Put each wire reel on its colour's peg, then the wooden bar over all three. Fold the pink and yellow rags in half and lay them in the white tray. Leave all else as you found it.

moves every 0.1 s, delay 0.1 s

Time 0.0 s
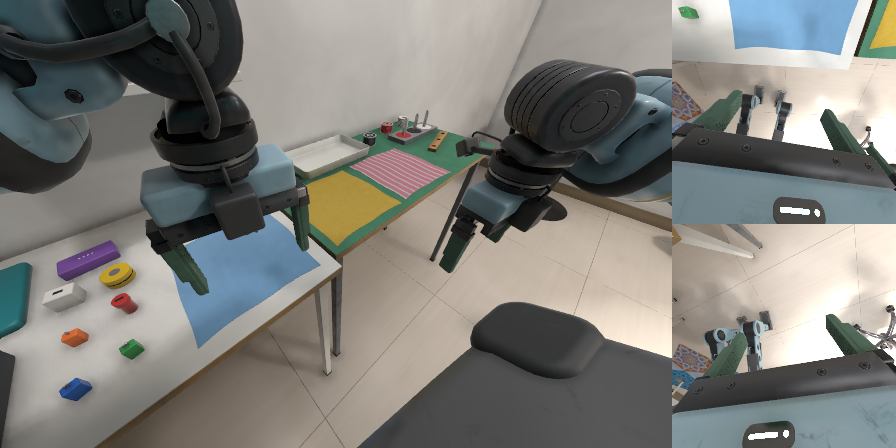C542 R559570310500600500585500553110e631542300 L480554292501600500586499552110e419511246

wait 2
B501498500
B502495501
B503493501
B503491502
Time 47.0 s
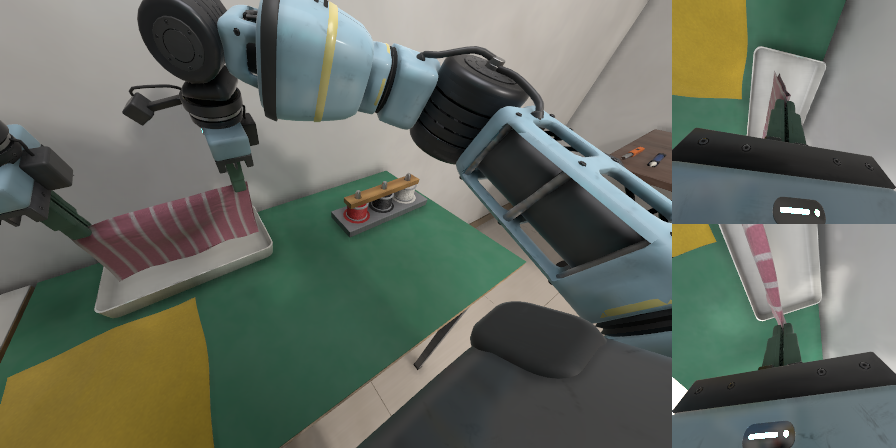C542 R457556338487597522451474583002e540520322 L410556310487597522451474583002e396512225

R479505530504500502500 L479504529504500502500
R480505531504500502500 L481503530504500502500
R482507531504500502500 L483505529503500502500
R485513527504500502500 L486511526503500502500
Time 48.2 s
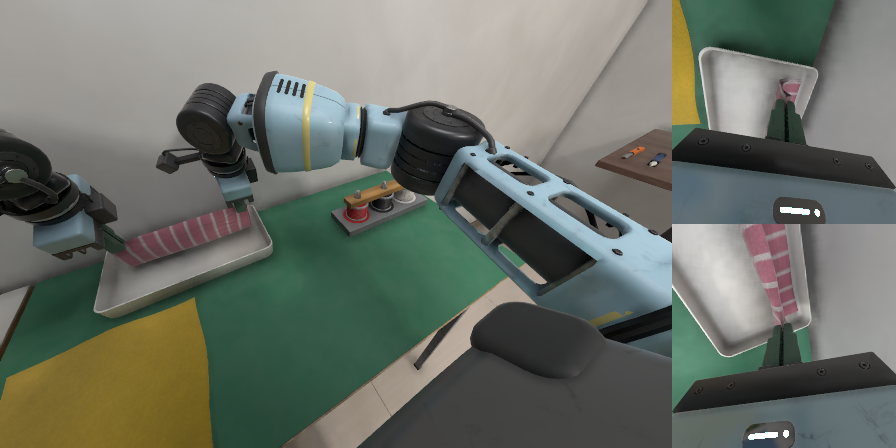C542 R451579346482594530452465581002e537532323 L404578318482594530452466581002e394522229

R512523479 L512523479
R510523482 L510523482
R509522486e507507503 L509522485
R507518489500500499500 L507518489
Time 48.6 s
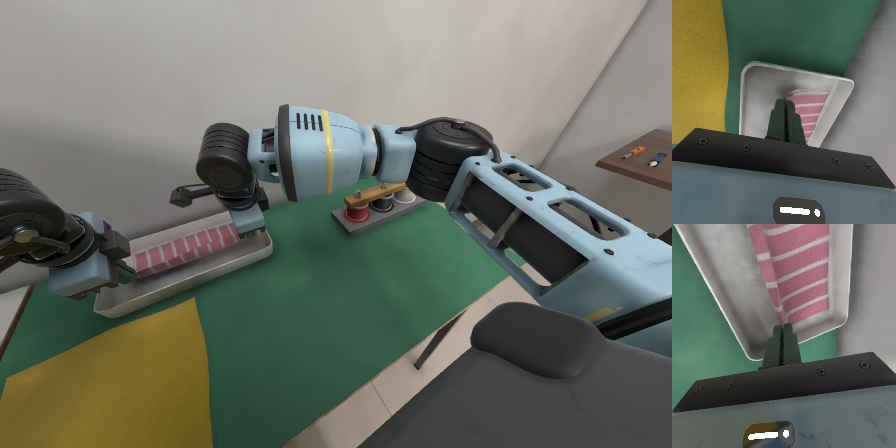C542 R456590336482594529452466581002e544538326 L410589308482594529452466581002e389526222

R505514492 L505514491e498502498
R503508495 L503508495
R501503498
hold
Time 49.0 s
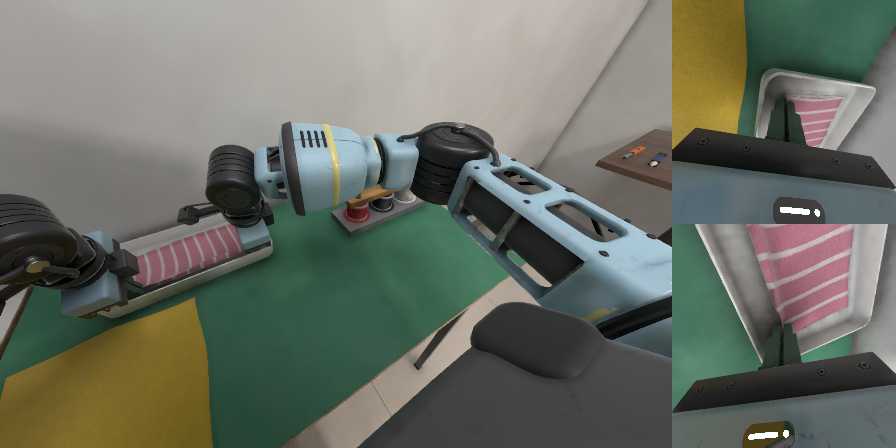C542 R458593334483594529452466581002e545539327 L411593306482594529452466581002e389526222

hold
R500499500500500500514 L500499500500500500514
R500498500 L500498500
R500497500 L500497500
R501496499 L500496499
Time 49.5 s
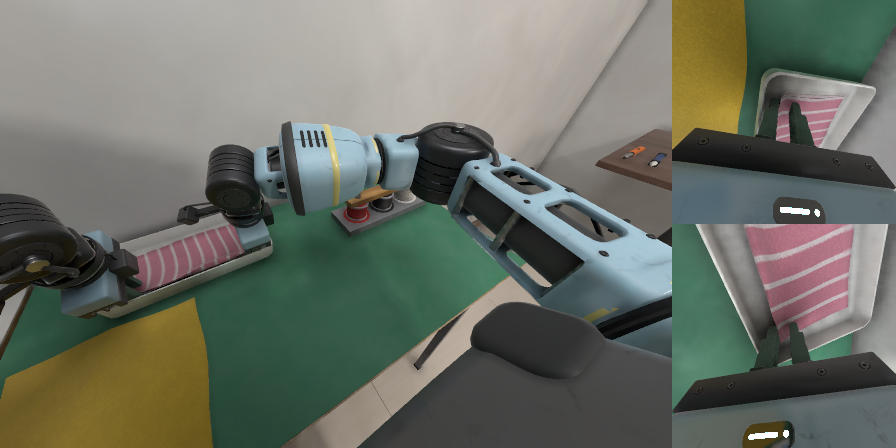C542 R458593334483594529452466581016e545539326 L411592306483594529452466581016e389526222

R501489498 L501490498
R501481495 L501483495
R499479481498500499500 L499480483498500499500
R496483466495500497528 L498482468495500497528
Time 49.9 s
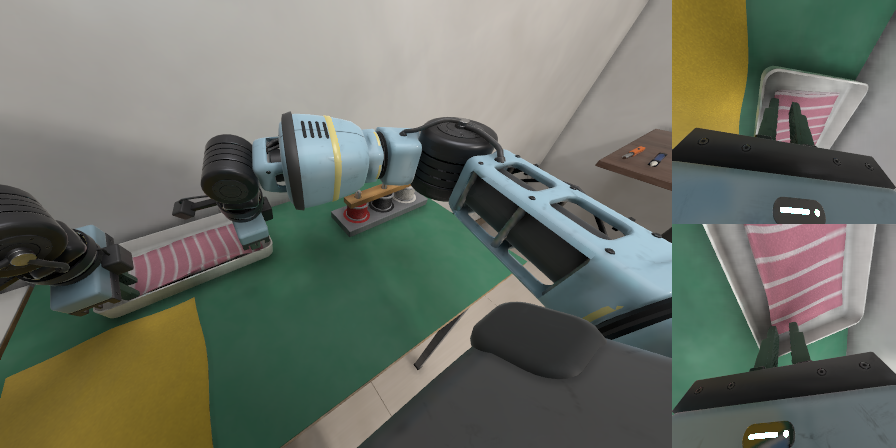C542 R458588333483594529452466581016e545537326 L411588305482594529452466581016e388524220

R492493454493500496500 L495491456493500496500
R491503448492500495500e477499492 L493503449492500495500
R491508445492500495500e474501490 L493508446492500495500e486503461
R491508445492500495500e473503488 L493508445491500495500e489503459
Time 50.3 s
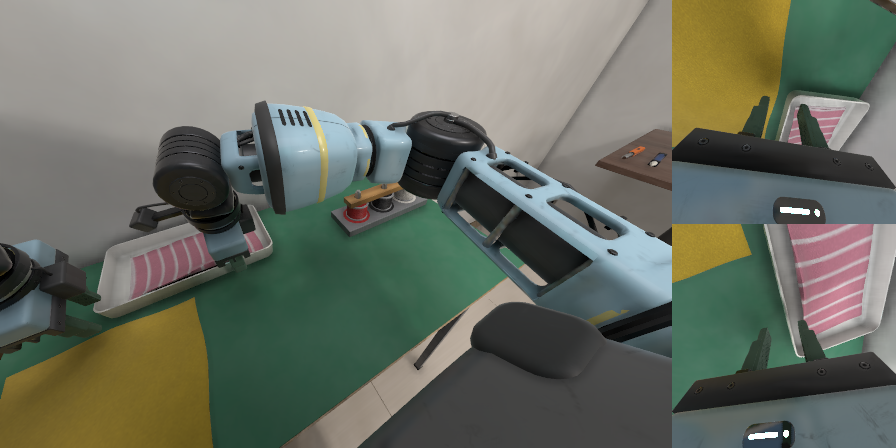C542 R456585315488597520450476584044e538534324 L410584287488597521450476583044e383523207

R490507445492500495500 L493507445491500495500e490507460
R491508446492500495500 L493508446491500495500e491510458
R491507449492500496500 L493508449492500495500e494509459
R492507452492500496500 L494507453492500495500
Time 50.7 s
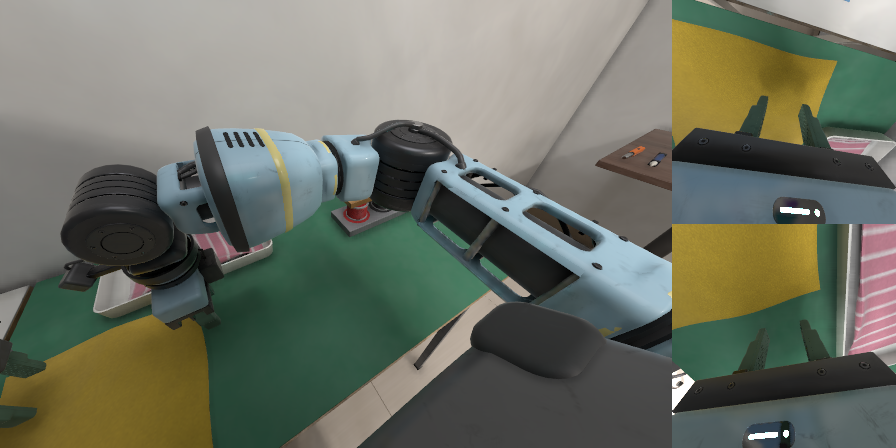C542 R452589288496600508449491586044e523537317 L406588261496600507449492586044e378527185

R494504464494500497500 L496505465494500497500
R496503479497500498500 L497503478496500498500
R498501491498500499500 L499501490
hold
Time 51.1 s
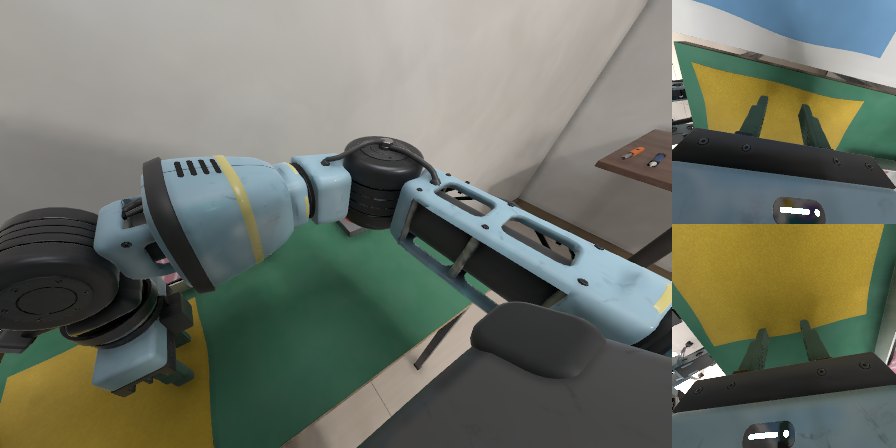C542 R449591275500600501449500586044e517539313 L405590248500600500449500586044e377530176

R500500500
hold
L500501500
R502503502 L500503500
R504506503 L499506501
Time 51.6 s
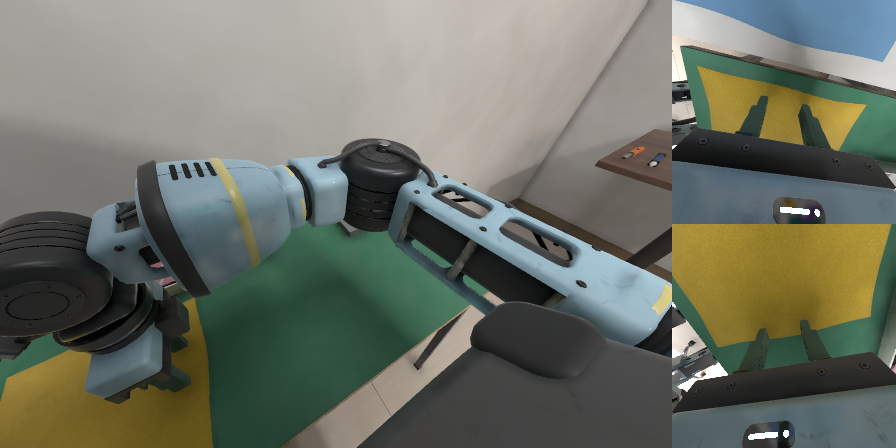C542 R449591274500600500449500586044e517540313 L405590247500600500449500586044e377530176

R506511504 L499510501
R506514504 L499514501
R504513503500501500500 L499513501
R501509502 L500510500
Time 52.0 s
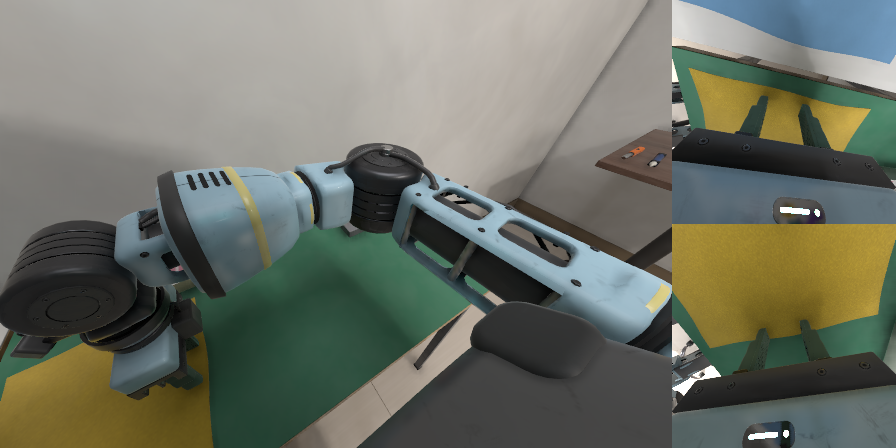C542 R452596276500600500449500586044e519543315 L404595248501600500449501586044e377532177

R500505500 L500505500
hold
hold
R500504500500500499492 L500503500499501500492
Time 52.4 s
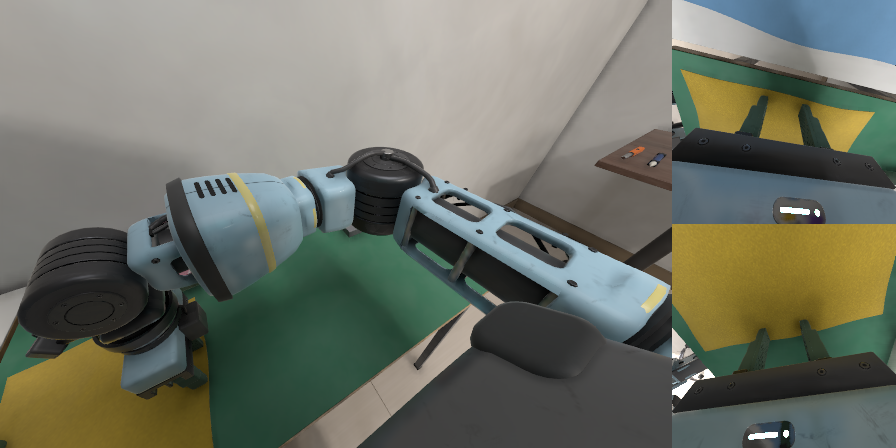C542 R451597276500600500450500586044e519543315 L404596248500600500449500586044e377532177

R501503501 L501503500
R501503500499500500490 L501503500499500499490
hold
R500503500500500499493 L500502499500500499493
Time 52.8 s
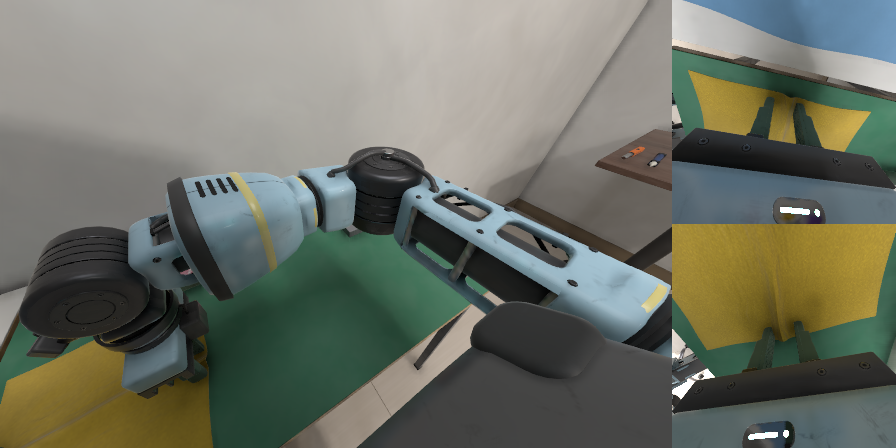C542 R452597276499600500450500586029e520543315 L404596248500600500449500586028e377532177

R501503500500500499500 L501503499
R501503499500500499492 L501503499499500500492
R500503499 L500503499499500500500
R500503500500500500493 L500502499499500500493
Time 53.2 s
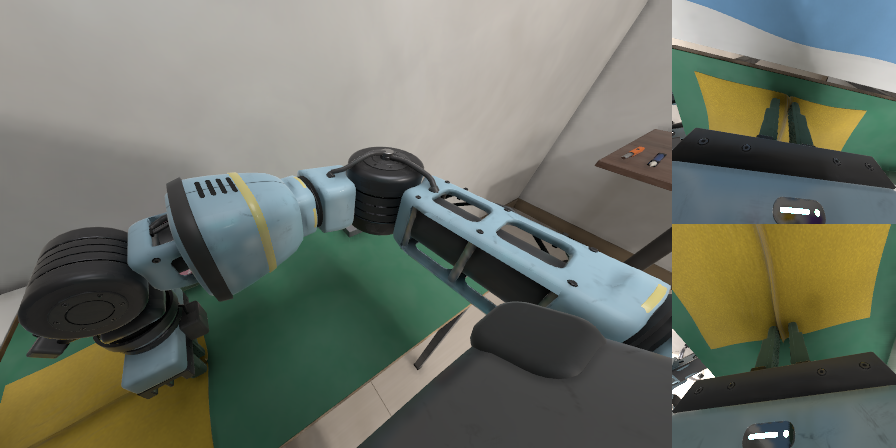C542 R452597276500600501450500586015e519543315 L404596248500600500449500586014e377532177

R500503500499500500493 L500503499500500499493
R500503501499500500495 L501503499
L501503499499500500495
hold
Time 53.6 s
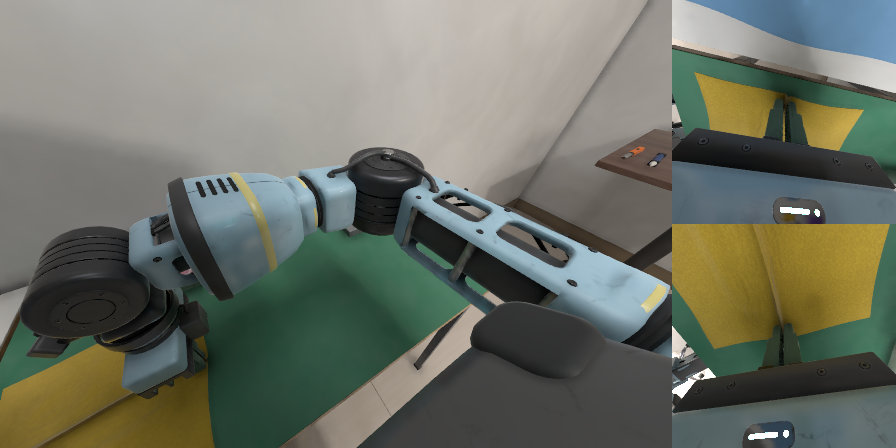C542 R452597276500600500449500586002e520543315 L404596248500600500449500586002e377532177

hold
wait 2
R500496501 L501495499
R500486501 L501486499
R500469500 L500469500
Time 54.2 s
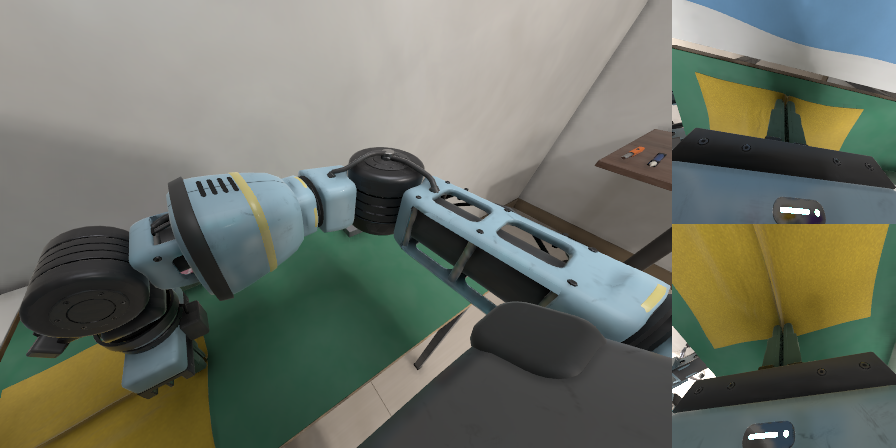C542 R452596276500600500449500586002e520543315 L404595248500600499449500586002e377532177

R500455500 L500456500
R501448500 L500448501
R501447503e500469496 L500447503
R501450513501500500500e504466497 L501450513501500501500
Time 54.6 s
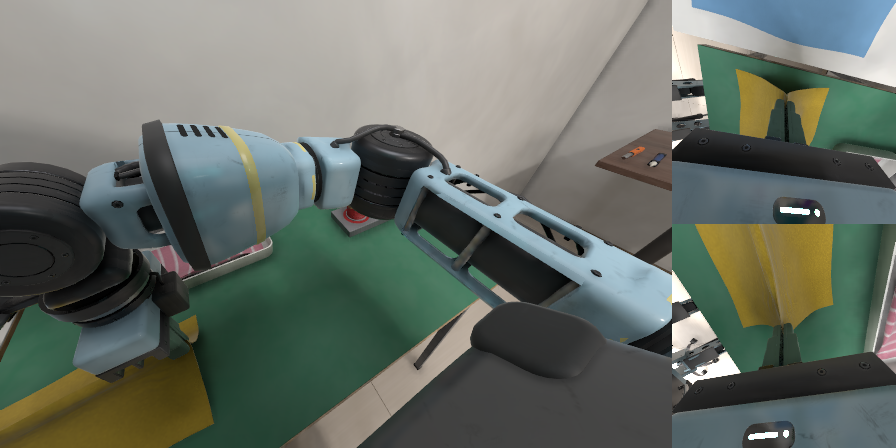C542 R452576277500600500450500586002e520530314 L405574248500600500449500586002e378525177

R502455525502500501500e512464500 L502456525502500501500e504483524
R504469539504500503500e519473505 L504469540504500502500e505486535
R505482551507500504500e522486509 L504483551506500504500e507486539
R505492556507499504500e522496511 L505492556507500505500e510487542
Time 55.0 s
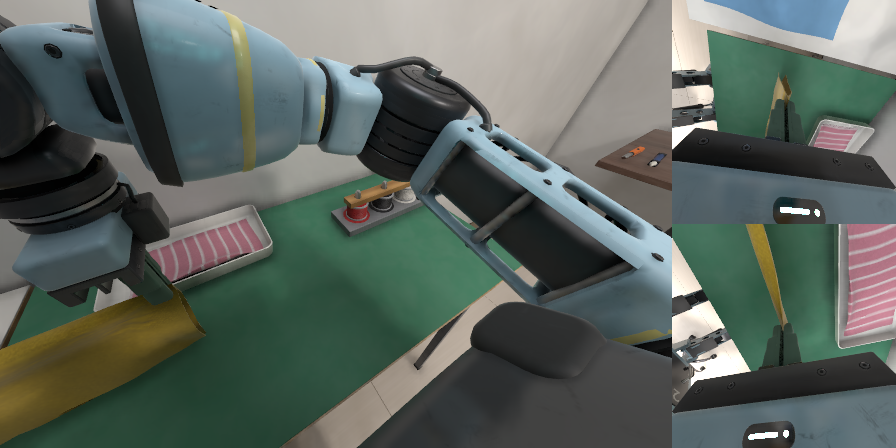C542 R453559290497600505450494586002e527519316 L406558261498600504449496586002e381517191

R505496557507499503500e520500511 L505496556507500504500e512490541
R505498557507500503500e520502510 L505498557508500504500
R504498556507500504500e516500508 L504498556508500504500
R502498555507500504500 L502499555507500504500
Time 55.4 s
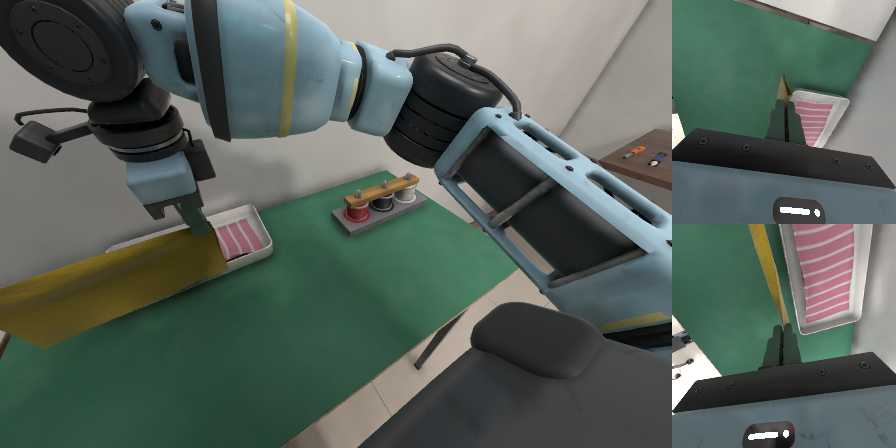C542 R455557314492599514450484585002e535519320 L408555285492599514450484585002e387513209

R499498553507500504500 L499500553507500504500
R495500545506500503500 L495501546506500504500
R492501537505500503500 L491501538505500503500
R487501533504500503500 L487502534504500502500
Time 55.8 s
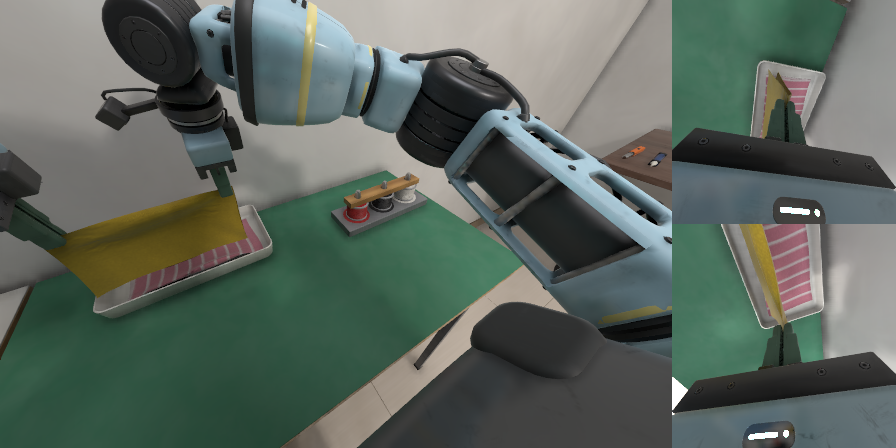C542 R454556334488597522450475583002e537520321 L408555305488597521451476584002e392514221

R484501532503500502500 L484503532504500502500
R483502531503500502500 L482502532504500502500
R483504530504500502500 L482504530504500502500
R485511525503500502500 L485510525503500502500
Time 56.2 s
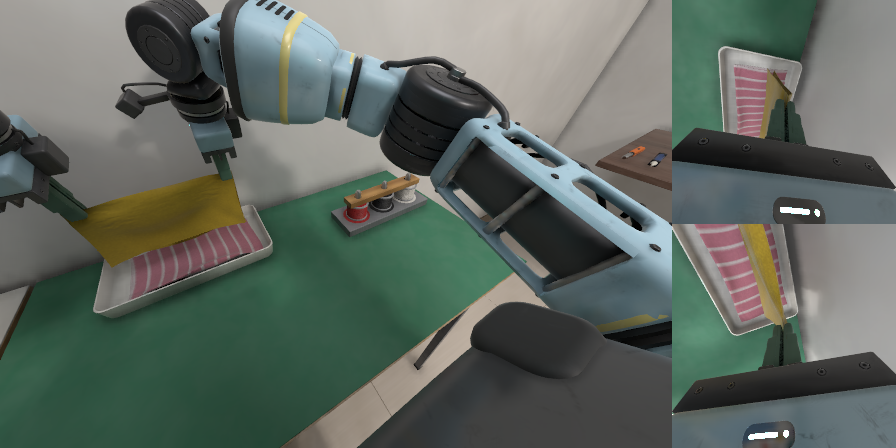C542 R447557350484595527451469582002e529523318 L401556321485595526451470582002e399517232

R488520518503500501500 L488519518502500502500
R494528508502501501500 L494528509
R501532498 L501533498
R509530486 L509530485e485507485
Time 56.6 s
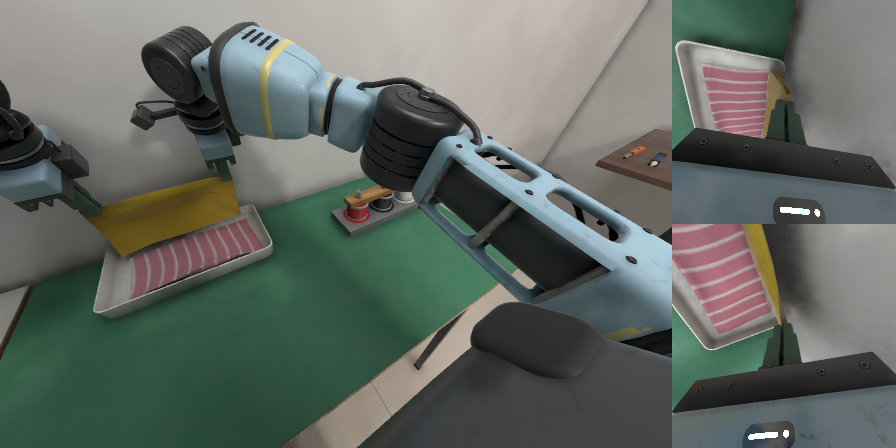C542 R443565356483594530452466581002e526527317 L397564327484594528452467581002e400521235

R514525475 L514525475e482501478
R517522471 L516522471e482503477
R517523472e521507510 L516523472
R514523476 L514522476
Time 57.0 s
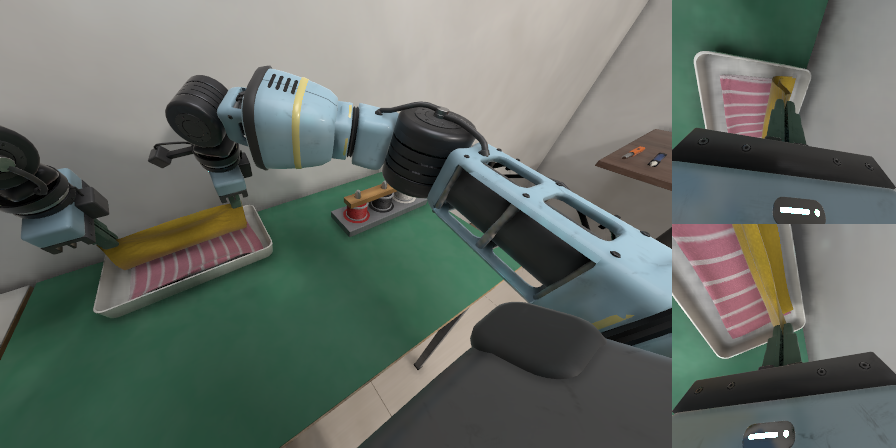C542 R449576347482594530452465581002e535533323 L402575318483594529452466581002e393523228

R512522479 L513522479
R510523483 L510524482
R508521486 L508521486
R507518489500500499500 L507518489
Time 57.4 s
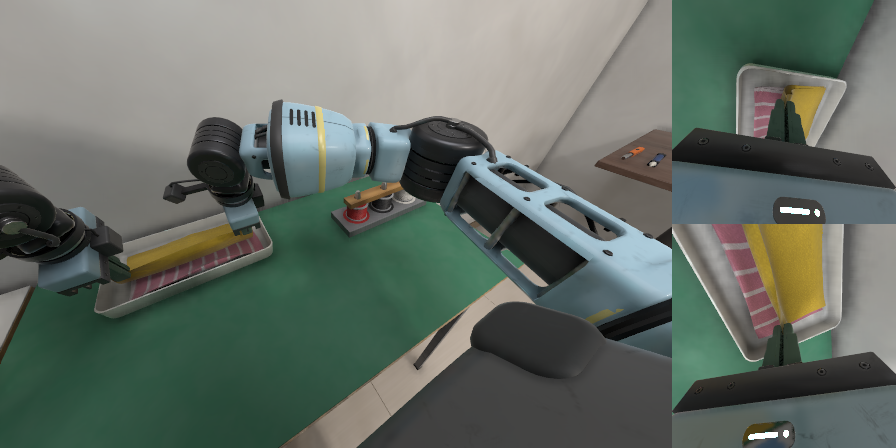C542 R454588337482594530452466581002e542538326 L408587308483594529452467581002e388527221

R506514492 L505514492
R503508496 L502508495
L501503498
hold
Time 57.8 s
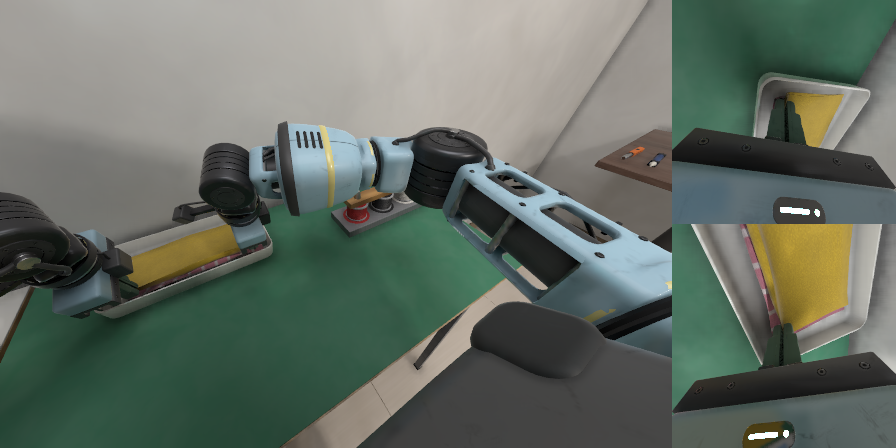C542 R456593334483594530452466581002e543540326 L409592305483594529452467581002e387529220

hold
R500499499500500500514 L500499500500500500514
R500498499 L500498500
R500497499 L500497499
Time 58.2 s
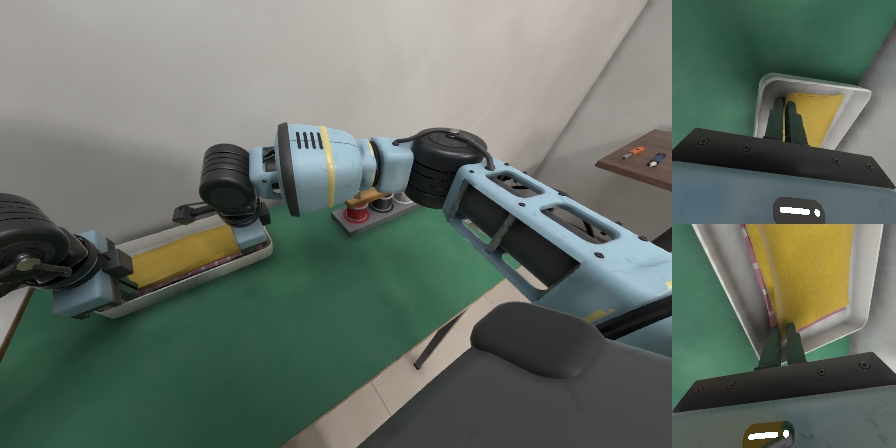C542 R457593334483594529452466581016e543540326 L410592305483594529452467581016e387529220

R500495499 L501495499
R501487498 L501488498
R503477496500500500540 L502478496500500500540
R508467486500500500540e508481501 L508468486501500500540
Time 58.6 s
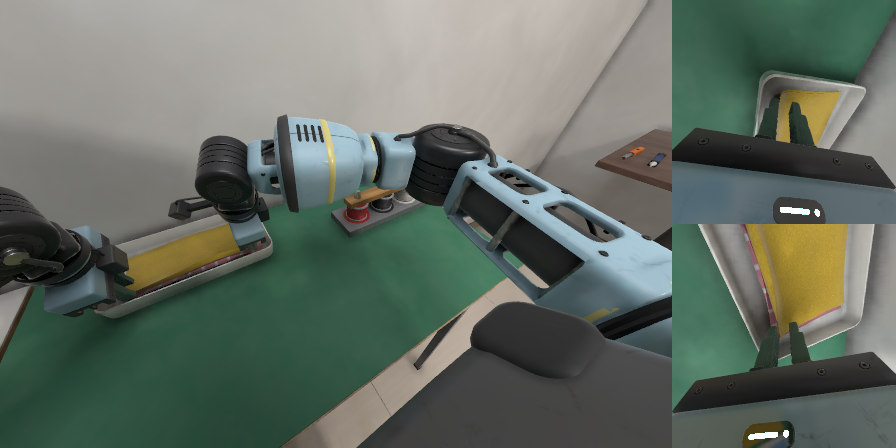C542 R457589333483594530452466581023e543539326 L410588305483594529452467581023e387528220

R514463475500500500540e511477501 L514463476500500500540
R518463469e510478500 L518465469
R519469468e511482500 L519470468
R515479475 L514480474
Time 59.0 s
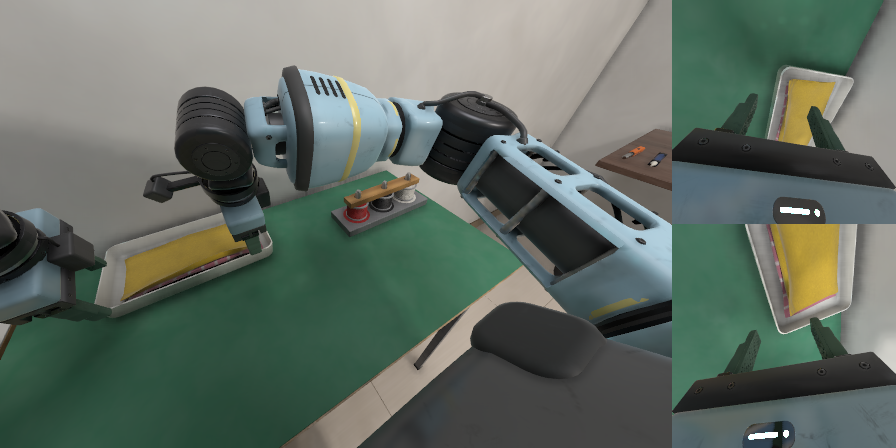C542 R463573323483594530452465581070e547530326 L416572294483594529452466581070e386520213

R510487483 L509487483500500500500
R504495492 L505495493
R501498498
hold
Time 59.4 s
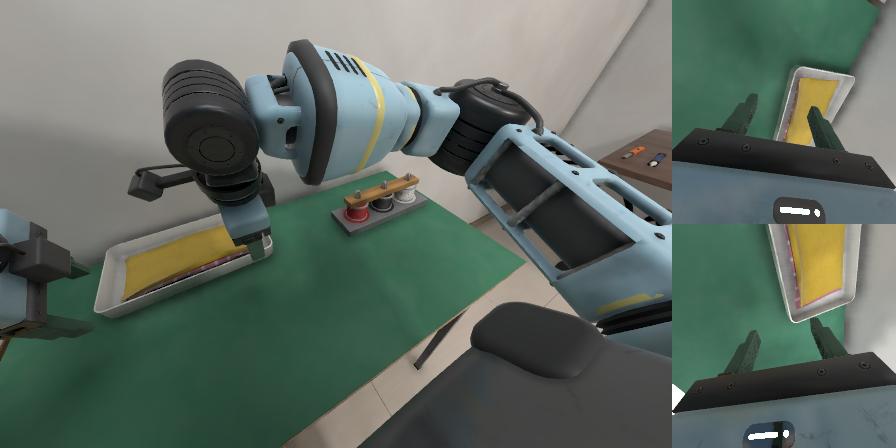C542 R467568316483594530452466581070e549526326 L420568288483594529452466581070e385517209

hold
hold
hold
hold
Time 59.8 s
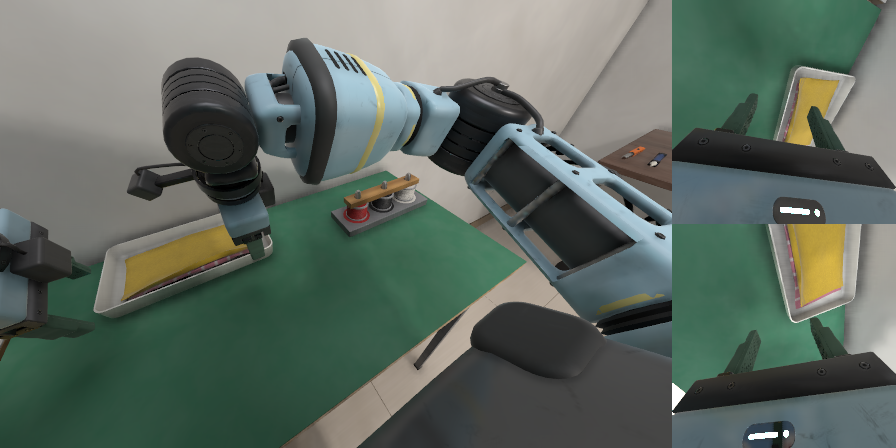C542 R467568316483594530452466581070e549526326 L420568288483594529452466581070e385517209

hold
hold
hold
hold
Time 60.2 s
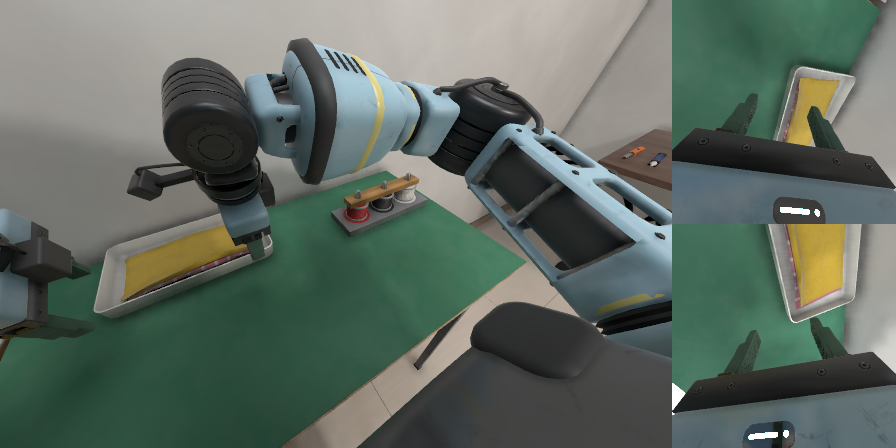C542 R467568316483594530452466581070e549526326 L420568288483594529452466581070e385517209

done
